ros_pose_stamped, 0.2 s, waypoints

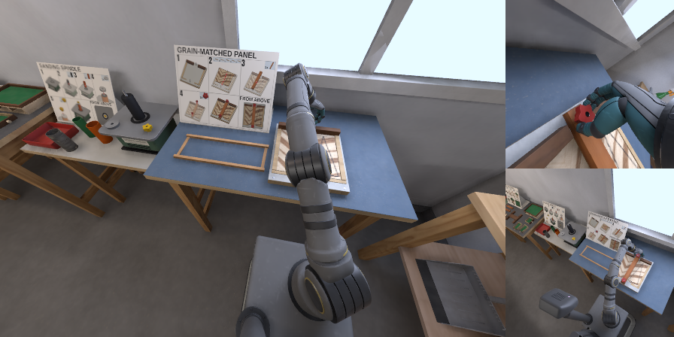R 614 45 930, 0 0 -100, 34 -94 0, 30, tips 9 17 104, 20 59 105, 5 60 105. Base. Camera 13 173 1371, 58 11 -80, 18 -98 0
pose: {position: {x: 0.6141, y: 0.0447, z: 0.9301}, orientation: {x: 0.985, y: 0.174, z: -0.002, w: 0.002}}
gripper: {position: 0.0301}
thumb: {thumb_x: 0.0091, thumb_y: 0.0167, thumb_z: 0.1042}
index: {index_x: 0.0204, index_y: 0.0585, index_z: 0.1049}
middle: {middle_x: 0.0053, middle_y: 0.0601, middle_z: 0.1054}
base: {forward: 0.0000, left: 0.0000, turn_left: 0.000}

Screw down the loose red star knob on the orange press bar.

pose: {position: {x: 0.6138, y: 0.0448, z: 0.9306}, orientation: {x: 0.985, y: 0.171, z: -0.003, w: 0.002}}
gripper: {position: 0.0328}
thumb: {thumb_x: 0.0089, thumb_y: 0.0143, thumb_z: 0.1042}
index: {index_x: 0.0205, index_y: 0.0599, index_z: 0.1050}
middle: {middle_x: 0.0053, middle_y: 0.0616, middle_z: 0.1055}
base: {forward: -0.0001, left: 0.0000, turn_left: 0.000}
